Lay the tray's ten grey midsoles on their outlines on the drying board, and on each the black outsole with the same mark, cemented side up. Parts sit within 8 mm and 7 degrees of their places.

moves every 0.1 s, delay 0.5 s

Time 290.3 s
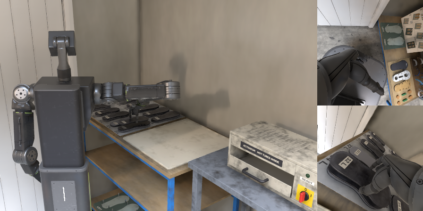C521 R462724780493600498441497581040t513503605i512572606m505538553r492535547l482534543e515653703 L382833722588548499540425448081t513510603i518411604m503410605r490410602l476412586e332731678

R481510522
R489514511
R496515504
R499514500t501514500i501486499r500501500l500501500
R499511499t500505500i500495500
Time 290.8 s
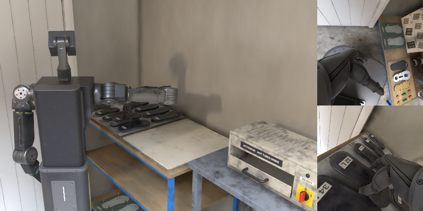C521 R450725794492600498441497581040t513503605i512572606m505538553r492535547l482534543e513666718 L382833722588548499540425448081t513510603i518411604m503410605r490410602l476412586e332731678

Rt500499500i500501500r500499500l500499500
R499503499t500499500i500501500r500499500l500499500
Rt500499500i500501500
Rt500498500i500501500
R499498499t500495500i500506500m500500501r500500501l501500501
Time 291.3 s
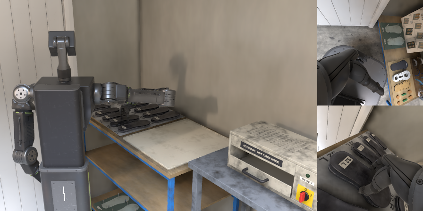C521 R447730799492600498440497580040t513503605i512573606m505538553r492536547l482535543e510671725 L382833722588548499540425448081t513510603i518411604m503410605r490410602l476412586e332731677

Rt500490499i500512499m500499505l501500503
R499497499t500493499r500499505
Rm500500505r500499504l500499504
Rt500499500m500500505l500499503
Rr500500502l500499503
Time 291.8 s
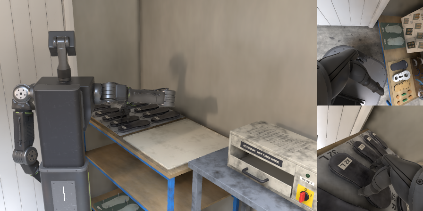C521 R447732799492600498440497580045t513499605i512576606m505538553r492535547l481534543e510671725 L382833722588548499540425448081t513510603i518411604m503410605r490410602l476412586e332731677

Rm500499503
Rr500500502
Rm500500501l500500501
R499497500r500500502
R499493499
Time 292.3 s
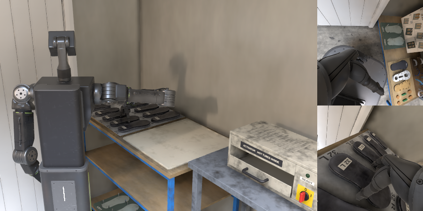C521 R447731799493600498440497580059t513491604i512587604m505537559r492534552l482533548e510671725 L382833722588548499540425448081t513510603i518411604m503410605r490410602l476412586e332731677

R499489499
R499485499
R499480499
R499476499
R502471495
R507466488
R514463478
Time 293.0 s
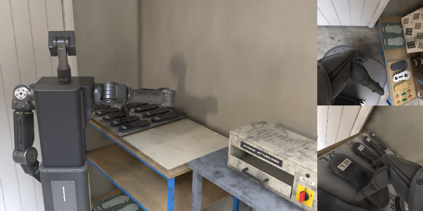C521 R447730799493600498441497580059t513491604i512587604m505537562r492534555l482532550e510671725 L382833722588548499540425448081t513510603i518411604m503410605r490410602l476412586e332731677

R523464467
R528466459
R531467454
R530469454
R528473458
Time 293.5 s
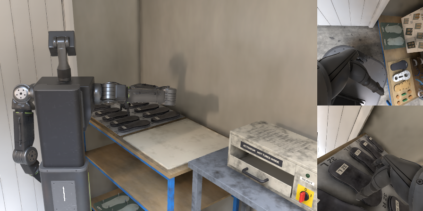C521 R448722798493600498441497580059t513491604i512587604m505537562r492534555l482532550e511667722 L382833722588548499540425448081t513510603i518411604m503410605r490410602l476412586e332731678

R523478466
R517483474
R511489483
hold
hold
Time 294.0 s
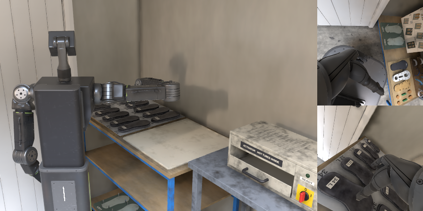C521 R459707783493600499441497580059t513491604i512587604m505537562r492534555l482532550e515653703 L382833722588548499540425448081t513510603i518411604m503410605r490410602l476412586e332731678

hold
hold
hold
hold
hold
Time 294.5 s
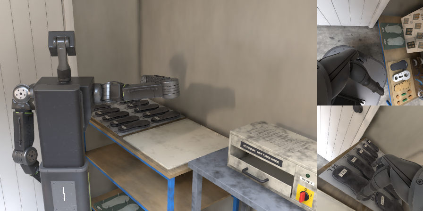C521 R466700772493600499441497580059t513491604i512587604m505537562r492534555l482532550e513645689 L382833722588548499540425448081t513510603i518411604m503410605r490410602l476412586e332731678

hold
hold
hold
hold
hold
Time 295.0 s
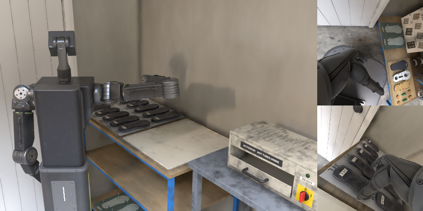C521 R466700772493600498440497580059t513491604i512587604m505537562r492534555l482532550e513645689 L382833722588548499540425448081t513510603i518411604m503410605r490410602l476412586e332731677

hold
hold
hold
hold
hold
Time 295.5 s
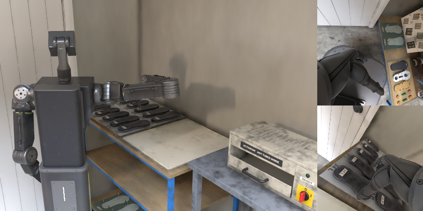C521 R466700772493600498440497580059t513491604i512587604m505537562r492534555l482532550e513645689 L382833722588548499540425448081t513510603i518411604m503410605r490410602l476412586e332731677

done
